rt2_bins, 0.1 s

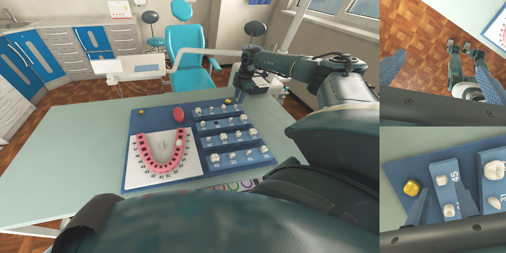R 484 -555 93, -1 -1 -100, -95 33 0, 38. L 361 321 471, 0 0 -100, 0 -100 0, 110. Base. Head -30 48. Camera 97 -39 534, 58 -33 -74, -50 -87 0

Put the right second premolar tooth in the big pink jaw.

0 129 129 124 128 128 128 166 128 128 128 128 128 128 0 128 128 128 128 128
